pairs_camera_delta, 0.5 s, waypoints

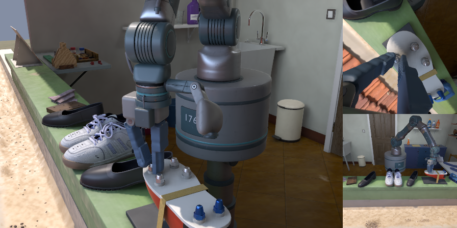R -32 105 696, 2 94 33, 90 13 -42, 12. Base. Camera 470, -1 -95 -33

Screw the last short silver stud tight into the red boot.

position x=-6 y=+2 z=+1 rotation rx=+1.1 ry=+58.5 rz=+20.6 grip=-3 | base forward=+0 left=+0 turn_left=+0.0
